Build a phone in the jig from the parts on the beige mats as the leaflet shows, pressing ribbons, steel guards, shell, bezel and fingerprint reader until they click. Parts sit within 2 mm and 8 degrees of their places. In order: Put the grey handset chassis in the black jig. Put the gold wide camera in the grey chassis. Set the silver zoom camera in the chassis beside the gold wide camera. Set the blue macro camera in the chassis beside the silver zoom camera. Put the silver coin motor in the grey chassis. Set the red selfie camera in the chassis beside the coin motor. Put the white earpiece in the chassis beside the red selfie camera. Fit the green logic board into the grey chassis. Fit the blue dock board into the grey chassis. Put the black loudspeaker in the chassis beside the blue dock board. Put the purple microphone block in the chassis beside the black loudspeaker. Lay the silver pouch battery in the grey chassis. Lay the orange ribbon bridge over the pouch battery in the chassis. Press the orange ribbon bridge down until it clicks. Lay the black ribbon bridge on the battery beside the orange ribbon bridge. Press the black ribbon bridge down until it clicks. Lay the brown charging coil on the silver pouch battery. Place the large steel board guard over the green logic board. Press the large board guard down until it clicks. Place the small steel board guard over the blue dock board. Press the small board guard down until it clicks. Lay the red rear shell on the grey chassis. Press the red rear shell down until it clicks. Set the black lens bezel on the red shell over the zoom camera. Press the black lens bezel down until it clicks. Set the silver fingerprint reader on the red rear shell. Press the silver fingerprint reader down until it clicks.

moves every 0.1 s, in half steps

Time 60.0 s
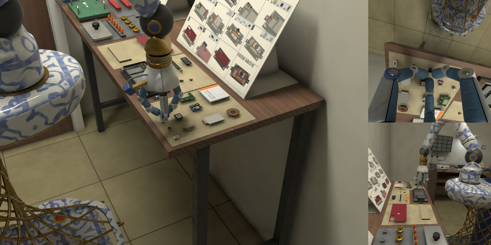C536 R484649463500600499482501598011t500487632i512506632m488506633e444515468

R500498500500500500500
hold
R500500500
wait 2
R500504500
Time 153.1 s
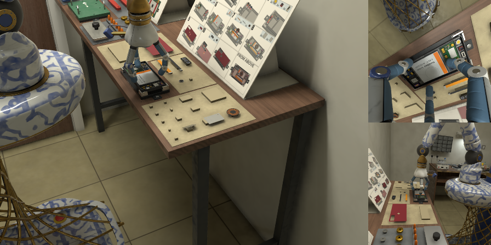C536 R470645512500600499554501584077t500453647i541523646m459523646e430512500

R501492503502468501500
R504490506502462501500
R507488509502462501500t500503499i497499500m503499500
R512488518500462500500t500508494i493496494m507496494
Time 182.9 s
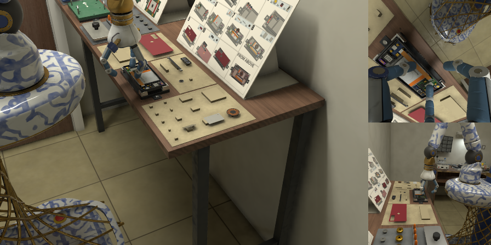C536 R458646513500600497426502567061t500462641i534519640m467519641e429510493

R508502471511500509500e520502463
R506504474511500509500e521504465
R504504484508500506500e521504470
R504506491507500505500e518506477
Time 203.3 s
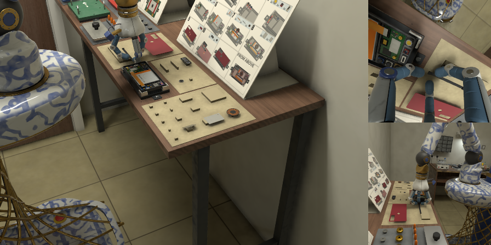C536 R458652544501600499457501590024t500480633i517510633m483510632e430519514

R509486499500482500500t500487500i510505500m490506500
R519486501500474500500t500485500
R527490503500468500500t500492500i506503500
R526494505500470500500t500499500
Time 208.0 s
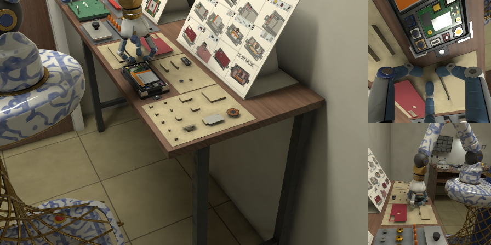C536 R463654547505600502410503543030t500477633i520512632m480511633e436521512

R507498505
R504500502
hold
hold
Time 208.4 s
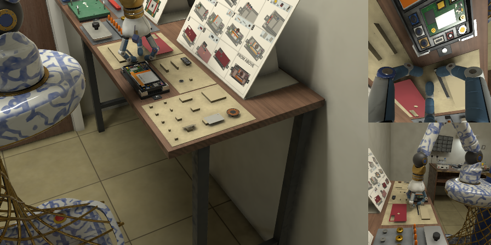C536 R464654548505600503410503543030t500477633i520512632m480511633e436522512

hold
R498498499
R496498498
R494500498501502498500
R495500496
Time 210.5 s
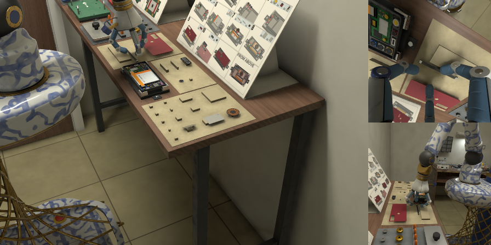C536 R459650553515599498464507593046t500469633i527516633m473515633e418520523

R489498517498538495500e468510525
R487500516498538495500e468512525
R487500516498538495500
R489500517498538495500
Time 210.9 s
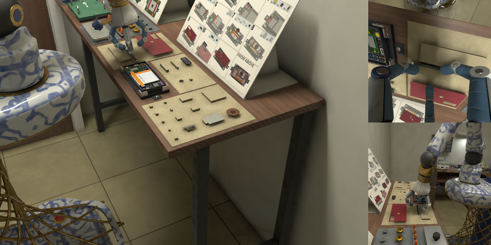C536 R456649556517598492492509599046t500469633i527516633m473515633e411522528

R489502517497538497500
R489502517497538497500
R489502515497538497500
R489502515497538497500
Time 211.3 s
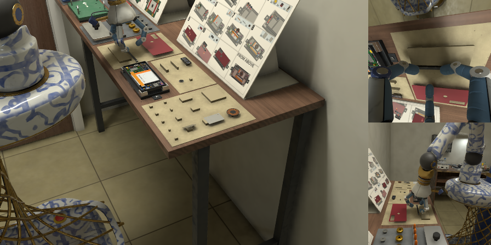C536 R454650559517598485520511597046t500469633i527516633m473515633e406526533

R491504511497538497500
R493504510497538497500
R496504505497538497500
R498504504496534498500
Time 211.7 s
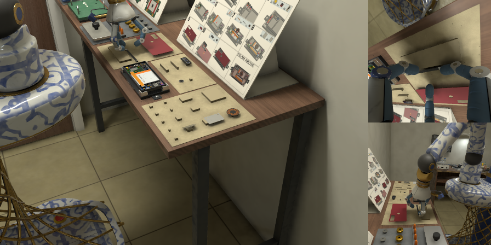C536 R453651561514597479547512588046t500469633i527516633m473515633e403530537

R500502500498522499500
hold
hold
R500500500
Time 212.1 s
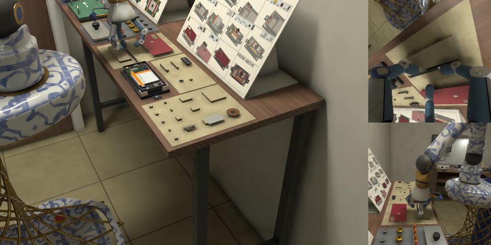C536 R452651561512596477555513582046t500469633i527516633m473515633e403531539

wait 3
R500502500
R500506500
R502510501
R502510501
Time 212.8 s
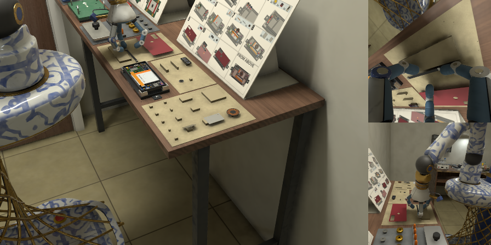C536 R453652561512596477555513583046t500469633i527516633m473515633e404532539

R500506500
hold
R500500500
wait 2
R501500498
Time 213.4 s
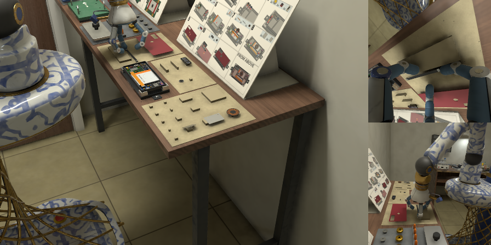C536 R453653562512596477555513583046t500469633i527516633m473515633e404533540

R502500496
R503500493
R504498491
R505498489
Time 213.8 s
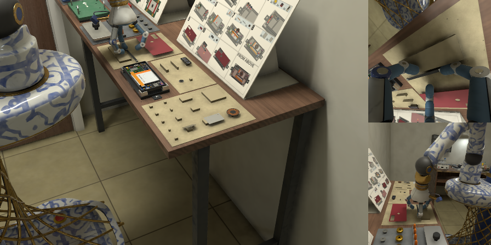C536 R453653560512596477555513583046t500469633i527516633m473515633e404532539

R507500490
R507500490
R505500489
R505500489
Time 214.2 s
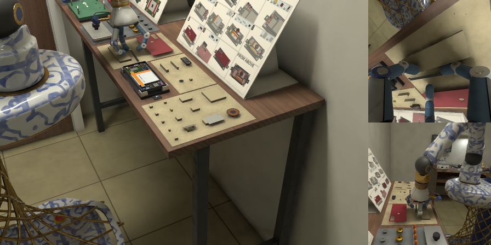C536 R454653558512597477555513583046t500469633i527516633m473515633e405531538

R503500493
hold
hold
R500490500
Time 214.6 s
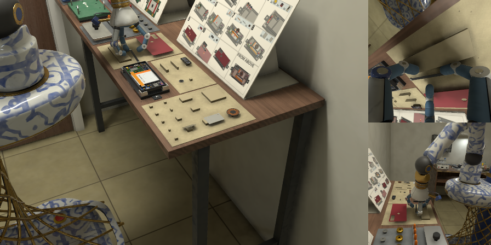C536 R455653557512596477555513583046t500469633i527516633m473515633e405531538

R499484502
R499482502
R499486502
R500492500
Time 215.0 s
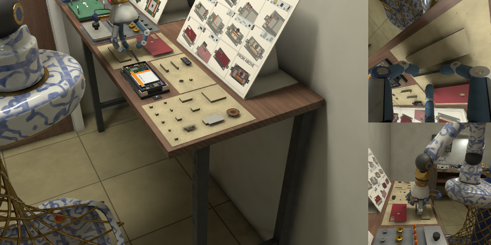C536 R455650558512597477555513583046t500469633i527516633m473515633e405529537

R500496500
hold
hold
R500498500502484501500e497496497
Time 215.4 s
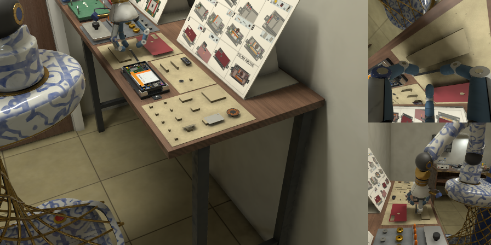C536 R455649558512597477554513583046t500469633i527516633m473515633e405529537

R501496498503468503500
R500492496505462504500
R502488496505462504500t500501500i498499500m503499500
R503488493505462504500t500507500i493496500m507496500
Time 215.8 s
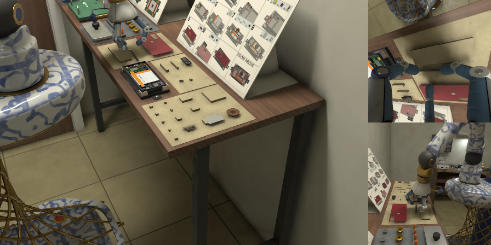C536 R455648557515598484529511595044t500470633i526515633m475515633e406525533

R507490490505460504500t500510500i490494500m510494500
R509490484505462504500t500512500i490494500m510494500
R510492482504462506500t500501499i499499499m502499499
R510494482504462506500t500502498i497498497m504498497
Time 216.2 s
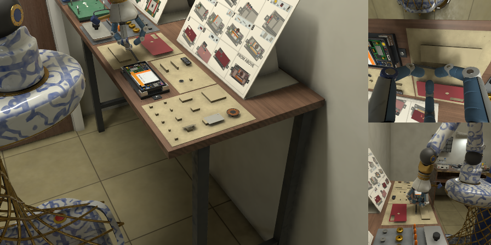C536 R457646554515599491500509600024t500479632i518510632m483510632e410520526

R512494481502460505500t500501500i497498500m502498500
R510498481502460505500i497498501
R510502482501462507500t500503501i498499501
R511506483501462507500t500501499i499499499m502499499
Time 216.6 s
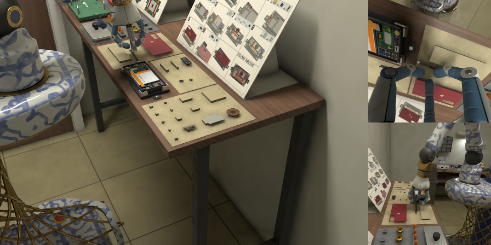C536 R459646551512599497472507596018t500482632i515508632m485508633e417518520

R511508483501462507500t500503498i496498497m505498497
R509510484501462507500t500499500i499500500m501500500
R509512484500462506500t500502500i498499499m502499499
R507514488500460506500t500503499i496498498m504498498
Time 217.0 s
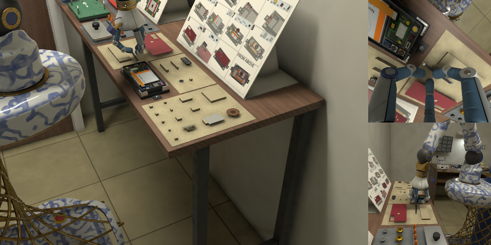C536 R460649547508600500446505584014t500483632i512507631m488507631e424517516

R506514492500460506500t500500501i501500501m499500501
R504512495500462506500t500500501i502501502m497502502
R501510498500462506500
R501508498498462506500
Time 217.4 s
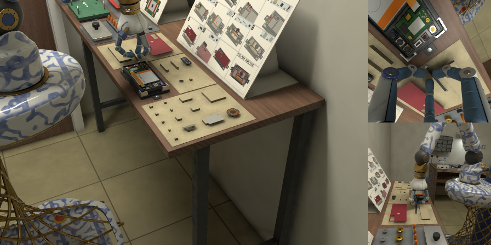C536 R461651547503600501424502565015t500484632i513507632m487508632e431519513

R501506498498464506500e516508498
R500502500498478504500
R500500500499492502500
R500500500
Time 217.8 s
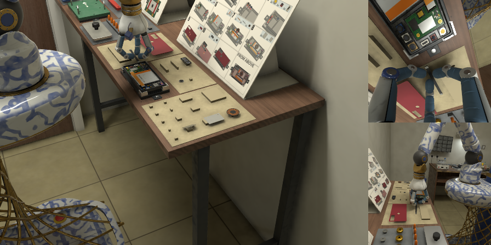C536 R461652547501600500416501554015t500484632i513508632m486508632e433520513

hold
hold
R502504501500504500500
R506508502500506500500
R505512504500508500500
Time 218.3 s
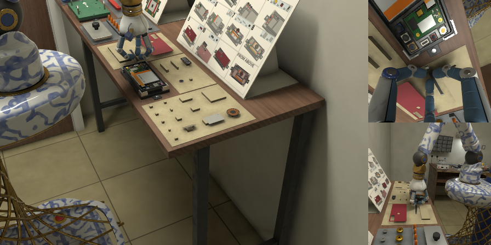C536 R461653547501600500417501556015t500484632i513508632m486508632e434521514

R503512503500510500500
R502510501500510500500
R502508501500508500500
hold
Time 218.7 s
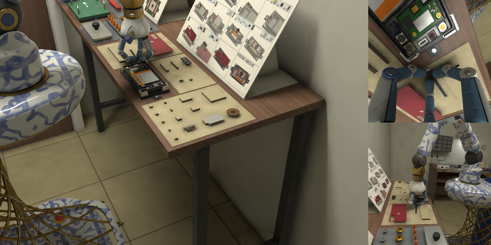C536 R462655547501600500421501561015t500484632i513508632m486508632e435523515

hold
hold
Rt500505500i496498500m504497500
Rt500502500i498499499m503498499
Ri499499500m501499500
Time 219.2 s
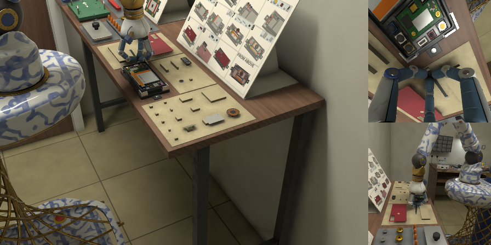C536 R462655547501600500421501561010t500487632i511507632m489507632e435523515

Rt500501500i499500500m501500500
Rt500502499i498499499m502499499
Rt500499500i500500501m501500500
Rt500501499i498499499m503498499
Rt500501501i499499501m501499501
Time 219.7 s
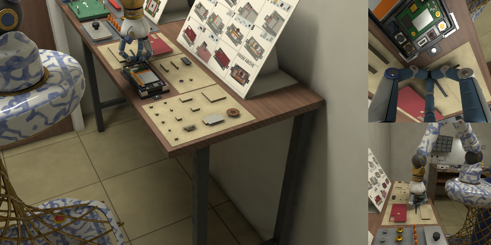C536 R462655547501600500421501561008t500487632i511506632m490506632e435523515

Rt500501500i498499499m501499499
Rt500501500i498499499m501499499
Rt500501501i500500501m500500501
Rt500501501
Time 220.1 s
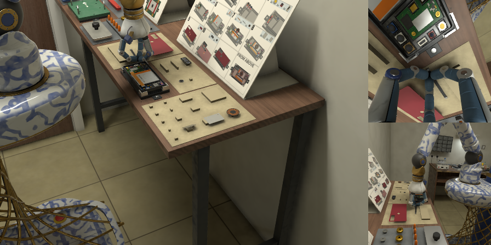C536 R462655547501600500421501561005t500489632i509505632m491504632e435523515

Rm499501501
hold
Rm499502501
Rt500501500i500499501m501500500
hold
hold
Rt500501499
Ri499499500
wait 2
Rm502500500
hold
Rt500502500
Rt500502499i498499500m502500499
hold
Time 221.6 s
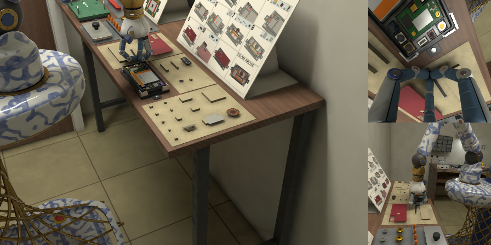C536 R462655547501600500421501561004t500490633i509505633m491505633e434522515

hold
hold
Rm502500499
Ri498499499
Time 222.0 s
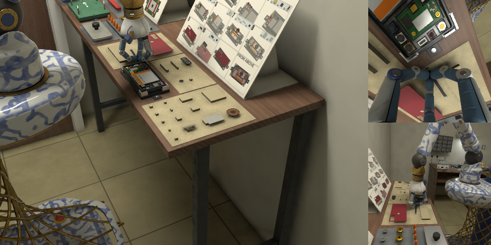C536 R462655547501600500421501561004t500490633i509505633m491505633e434522515

hold
R500498500
R500494500
R500490500i497499499
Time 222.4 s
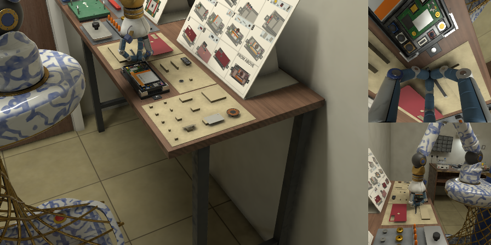C536 R462654547501600500421501561004t500490633i509505633m491505633e434522515

R501486498
R501484498i497498499
R500484500i497498498
Rm503501499
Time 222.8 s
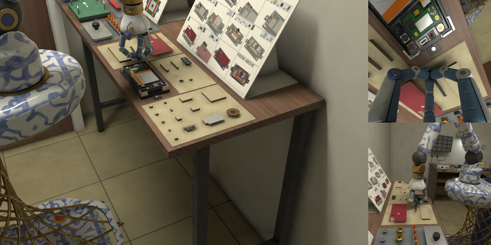C536 R462651547501600500421501561004t500490633i509505633m491505633e433520513

hold
hold
R500494500
R501488498
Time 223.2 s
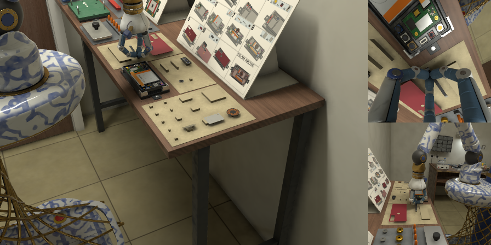C536 R462651547501600500421501561004t500490633i509505633m492505633e433520513

R503484488500498500500i496498497
R505484478499496502500
R508488466
R510490456499498502500
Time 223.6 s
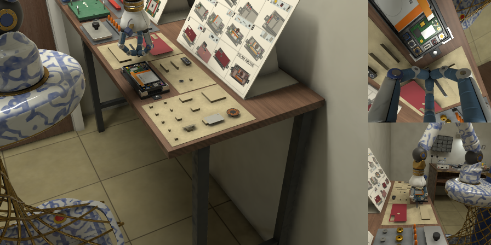C536 R462648544500600499420500560004t500490633i509505633m492505633e433518509

R514492447499498502500
R515496439499498502500m503501498
R519498430499496502500i495498496
R518500421
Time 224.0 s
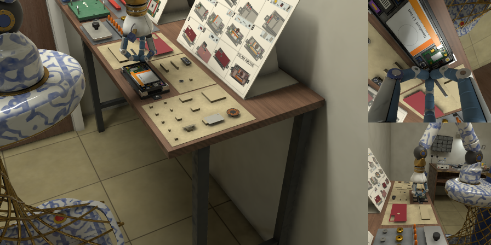C536 R466647531499600499419499558004t500491633i509505633m492505633e435515502

R520500417497498501500t500501499
R519500419497498501500
R518500427i495497496
R515502435499498502500
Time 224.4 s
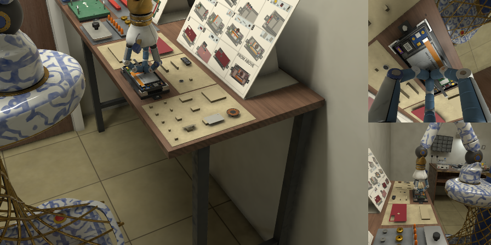C536 R469647514498600499418499557004t500491632i509505633m492505632e437514493

R514502447497496501500
R511504459497496501500
R507506473
R503506484499500502500m503500499
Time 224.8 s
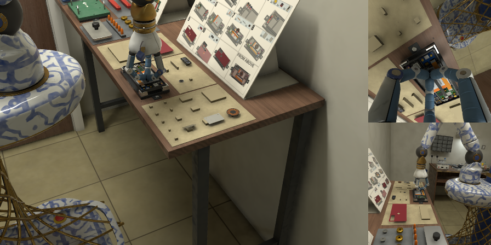C536 R472648505497600498417499555004t500491632i509505633m492505632e439514488

R501504492i494497496
hold
hold
hold
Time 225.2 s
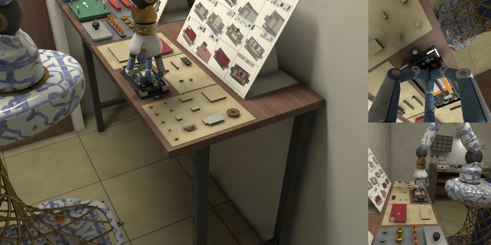C536 R472648504496600497417498555004t500490632i509505633m492505633e440514488

Ri494497496
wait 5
R500504500i493497496
R500508500
R502508501m503501499
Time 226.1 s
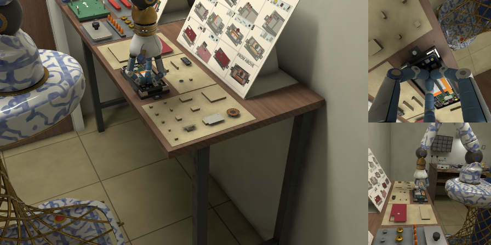C536 R472649504496600497417498555003t500490633i509505633m492504633e440515488

R502506501
hold
hold
hold
Rt500499500i495498496m501502499
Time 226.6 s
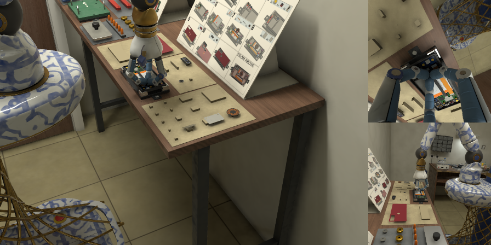C536 R472650504496600498417498555003t500490633i509505633m492504633e441515488

Rt500494500i500500496m496505499
Rt500492499i501501496m495506499
Rt500492500i502502497m494506500
Rt500496500i502502498m495504500
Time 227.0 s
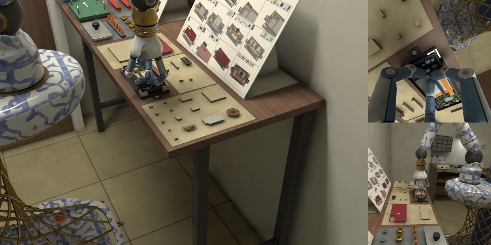C536 R472650504496600497417498555015t500482632i510506629m487510631e441515489

Rt500500501i503502500m497502501
Ri503501501m499499501
Ri503501502m500498501
Rt500501500i503501503m501498501
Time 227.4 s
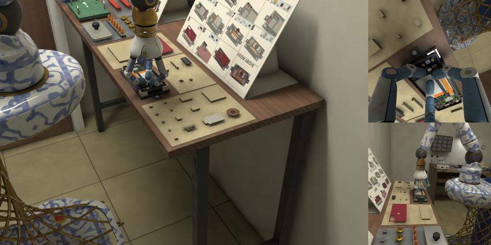C536 R472650504496600497417498555017t500483633i513508630m485509632e441515489

hold
Rm501499500
Ri501500501
R498500499m500499500
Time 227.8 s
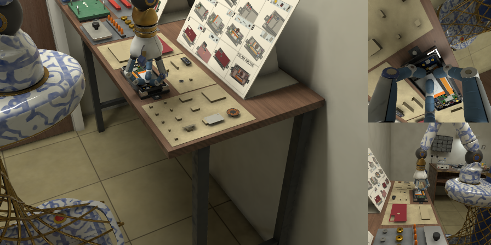C536 R472650504496600498417498555017t500484633i515509632m486508632e441515489

R496500498i500500501
R496500498
Ri500500501
hold
Rm500501500
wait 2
R500498500i502501502
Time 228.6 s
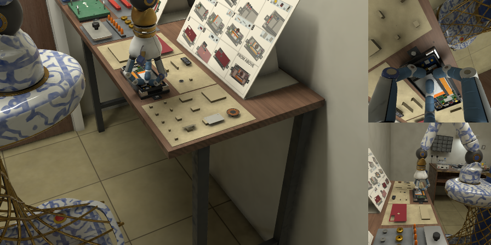C536 R471650504496600498417498555017t500484633i514508632m486509632e441515488

R500496500
R500492500
R500488500i501500500
R500486500i499500499
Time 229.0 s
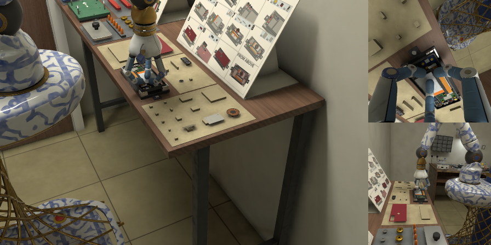C536 R471648504496600497417498555018t500484633i515509634m486509633e440514488

R500486500
R500490500
hold
hold
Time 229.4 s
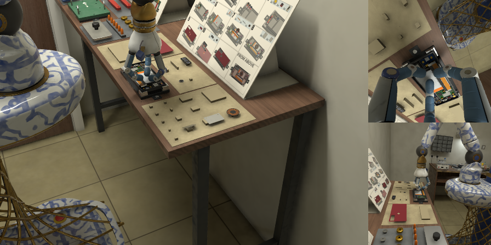C536 R471646504496600497417498555017t500484633i515509633m486509633e438513487

hold
R499500502500516500500t500494500i505502499m495502500
R499500502503530499500t500489500i509505499m491505500
R497500503503536499500t500491500
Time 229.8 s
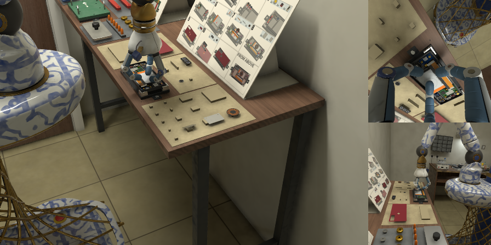C536 R471647504497600499425498566031t500476633i520512632m480511632e438513488

R496500505501536498500
R494502508501536498500
R492502510501536498500
R492502510501536498500
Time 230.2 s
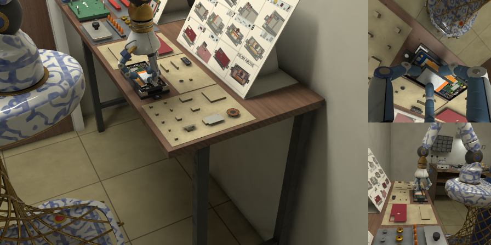C536 R470647506498600500445499584038t500473633i523514632m477513633e437512490

R488502512501536498500
R490502513502536496500e487498521
R490500513502536496500e485498520
R491500511501536498500e488498519
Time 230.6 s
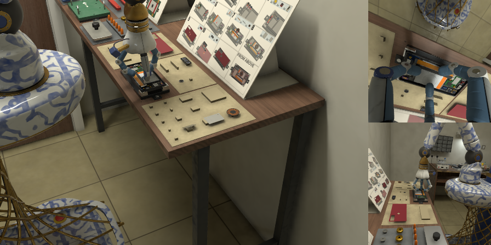C536 R468647509500600501469499595038t500473633i523514632m477513633e434512493

R492500510501536498500
R494502508501534498500
R495500507501536498500
R496500505499536497500
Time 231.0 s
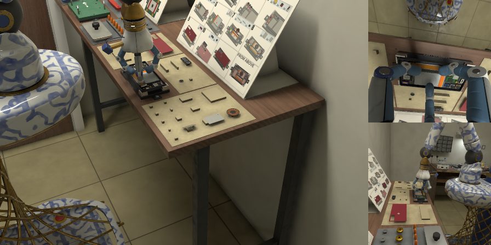C536 R467647510502600501495499600038t500473633i523514632m477513633e432512496

R496500505499534497500
R497500501501520498500
hold
R500500500500500500500
